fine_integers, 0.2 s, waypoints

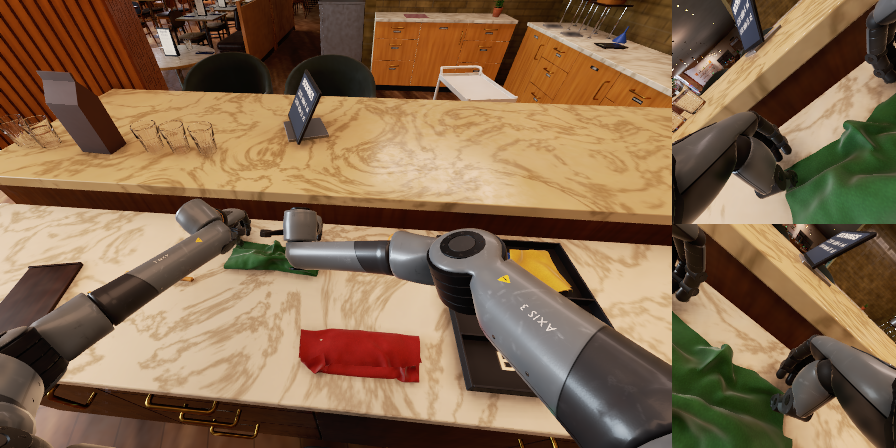R 642 144 27, 3 -1 -100, 100 2 3, 23, tips 17 27 124, 25 66 125, 6 67 124, -14 67 121. L 642 344 30, 5 0 -100, -100 -1 -5, 23, tips 17 -27 123, 25 -67 125, 6 -66 124, -14 -67 121. Base. Head 6 46. Camera 131 8 644, 69 7 -72, 10 -100 0
64195,14404,2716,21854,22232,207,2300,1682,2693,12370,2527,6629,12464,560,6657,12424,-1439,6724,12093,64206,34420,2997,-22125,21830,-477,2313,1678,-2682,12333,2531,-6671,12466,560,-6618,12434,-1437,-6697,12089,0,0,0,982,7992

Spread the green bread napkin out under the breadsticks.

64147,14460,1852,21851,22235,230,2254,1696,2661,12349,2528,6622,12509,560,6643,12420,-1466,6715,12097,64151,34454,2052,-22061,21902,-523,2318,1685,-2660,12336,2533,-6596,12483,560,-6610,12437,-1458,-6727,12092,-23,0,-6,951,7992
